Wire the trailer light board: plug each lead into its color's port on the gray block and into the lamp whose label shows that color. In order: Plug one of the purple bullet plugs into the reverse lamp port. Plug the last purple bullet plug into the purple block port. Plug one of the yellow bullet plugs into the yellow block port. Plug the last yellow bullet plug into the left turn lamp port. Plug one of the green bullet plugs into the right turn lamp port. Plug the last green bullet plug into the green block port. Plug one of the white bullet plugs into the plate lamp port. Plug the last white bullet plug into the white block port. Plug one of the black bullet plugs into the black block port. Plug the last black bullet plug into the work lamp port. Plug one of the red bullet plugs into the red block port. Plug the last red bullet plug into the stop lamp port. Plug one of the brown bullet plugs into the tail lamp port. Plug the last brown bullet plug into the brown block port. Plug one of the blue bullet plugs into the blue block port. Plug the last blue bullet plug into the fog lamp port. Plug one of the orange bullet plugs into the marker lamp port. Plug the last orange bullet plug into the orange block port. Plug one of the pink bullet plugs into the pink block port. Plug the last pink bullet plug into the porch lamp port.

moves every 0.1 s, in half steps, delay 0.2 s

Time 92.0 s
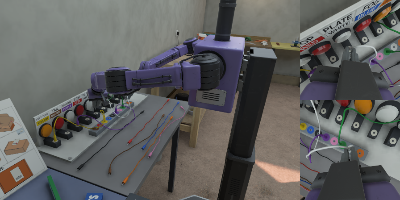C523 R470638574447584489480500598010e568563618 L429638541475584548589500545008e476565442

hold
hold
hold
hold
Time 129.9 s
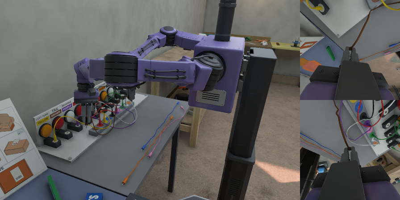C523 R475614522498597524442479578010e525544575 L434617467498599486595507532008e481544407

R390492431469522536500e483528457 L418496566544494513500
R390506431471520535500e487534456 L418510564544492515500
R392520432471520537500e485542450 L421524561544492515500
R403548439471520537500 L430548553543492516500
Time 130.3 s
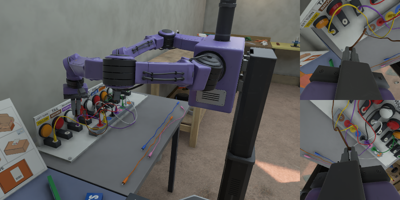C523 R457611511480598508457484589010e523548568 L421615478490599510593505537008e480547410

R420574447471522537500 L444568543542492514500
R446596465471520537500e498562490 L461586528540492515500
R469606480472518534500e503564507 L478592515537494513500
R488600492478514526500e508558516 L493584503530494510500
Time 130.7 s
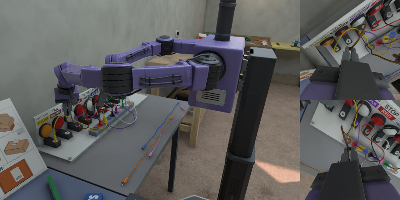C523 R441619501461592496471492595010e521556561 L409623487482592534590503542008e479555412

R500586496485510517500e507548508 L500570500520496507500
R504564499 L502550499
R504544500 L502536499
hold
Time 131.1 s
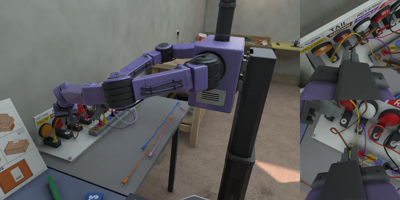C523 R438635499448585489480500598010e522565563 L407636488475584547589501545008e481563409

hold
L503502501
hold
hold
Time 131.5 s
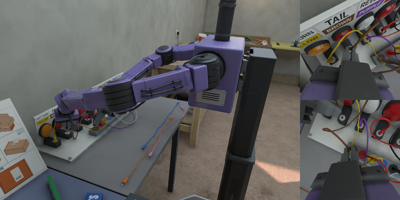C523 R438639499447584489480500598010e523566562 L407639488475584548589501546008e481564410

R500500500
R501502504
R504504511 L503504501
R506506515 L503506501
R503508514 L503510501
R503510507 L501510502
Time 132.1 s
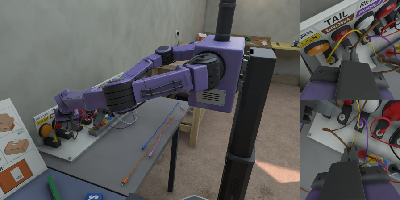C523 R439640500447584489480500598010e523566564 L407640488475584548589501546008e481564410

R501512504 L500512500
R501514502 L499514498
R500516500 L499516498
R500514500 L502514499
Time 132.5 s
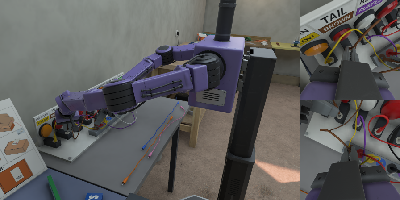C523 R439641501447584489480500598010e523567564 L407641488475584548589501546008e480565410

hold
hold
R500508500 L500508500
hold
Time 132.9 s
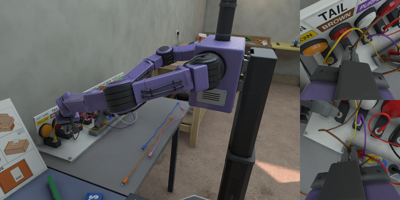C523 R439642501446584489480500598010e523567564 L407642488474584548589501546008e480566411

hold
R500526500500500496500 L500524500497500497500
R500542500502500493500 L500542500496500495500
R500552500e504532477 L500552500494500496500e497526520
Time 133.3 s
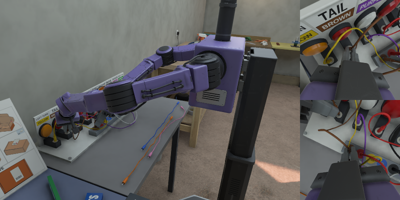C523 R439642501446584489480500598010e523567564 L407643488474584548589501546008e480566411

R500554500501500491500 L500552500494502496500
R497556499 L499554503491502493500
R497550499501498485500
R497548499502498482500 L499548503487502490500
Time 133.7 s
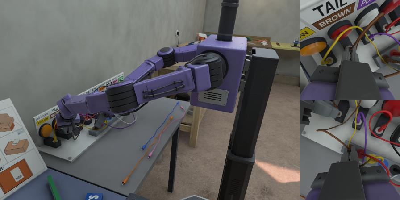C523 R439645501445583490480499598010e523570562 L407645488473584548589502546008e480568413

R497548499503498480500 L499548503487502488500
hold
R497544499502500489500 L499544503493502492500
R498520501500500496500 L501522502500502496500
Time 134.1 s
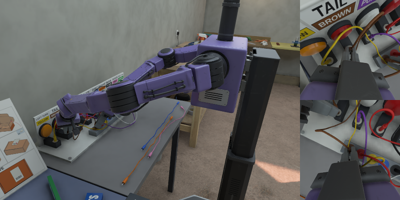C523 R439645501448585490480500598010e523570560 L407645488474585546589502546009e480568414

R500498500499500503500 L501500502506504498500
R500492500 L501494502506504498500
R500492500499498503500
L503492501
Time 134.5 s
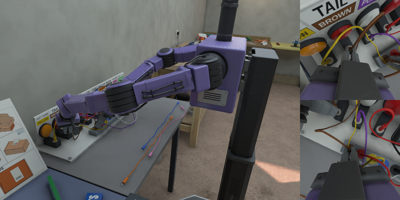C523 R439645501448585490481500598010e523568563 L407645488475584548589500546009e480567411

L503492501501498502500
hold
hold
hold
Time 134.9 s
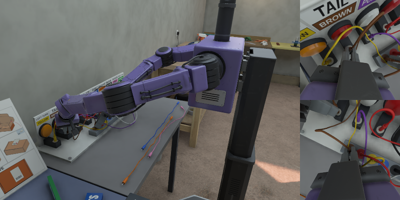C523 R439645501448585489480500598010e523568563 L407645488476584548589500545009e480567411

R500492500499500503510 L503492501503500501510
R500492500499500503509 L503492501503500501509
L502496499
hold
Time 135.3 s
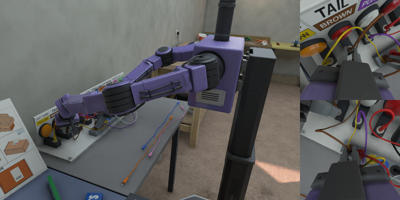C523 R439644501447584489480500598019e523567563 L407644488475584548589500546018e480566411

R500498500e502506506 L499502498
R503490501 L501496497
R511474502502500499500 L506482493498502501500
R519456505503498497500 L508466488496502500500
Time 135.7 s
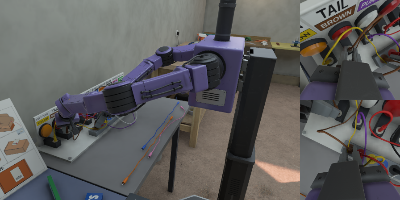C523 R439643501447584489480500598019e523568564 L407644488475584549589500546018e481566411

R532434511506496493500 L515450483489504500500
R545416521512492487500e503442542 L522436479480508499500
R559402531516488481500e507432547 L531424475474510499500e505454474
R572398543520486475500e511428551 L542418475470514499500
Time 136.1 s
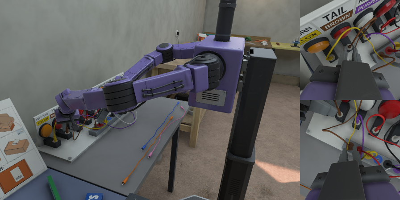C523 R444634503450586491478498597019e523561569 L409636485476586545590502544018e481561407

R583402554522484472500 L555418475467514498500
R593412563523484472500 L565422475465514498500
R598424571523482470500e531432559 L576432479463514497500e510458481
R603438578523484470500e539440562 L583442483463514497500
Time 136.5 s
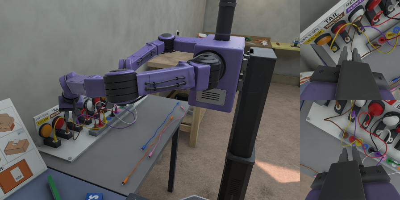C523 R457617511463593497469490594019e526548578 L417623481479593530593509536018e483552403

R605450584523484470500e543448561 L589452487464516497500
R607462587523484472500e546450557 L595462491465516498500
R608472591523484472500e547458555 L600474493464516497500
R609482593523484470500e551462555 L603484495463514497500
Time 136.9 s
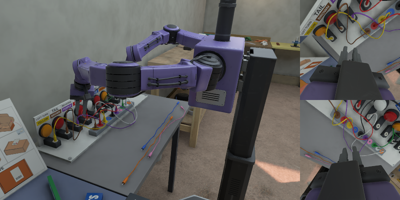C523 R474608525478597507458484589019e533539589 L432614479482598512596515525018e484547400

R610492595523484470500e552470553 L603492499463514497500
R608502598523484470500e554476550 L601500502463514497500
R607510598523484470500e553484548 L602508503464514497500
R606516596525484469500e551488544 L603514505464514497500
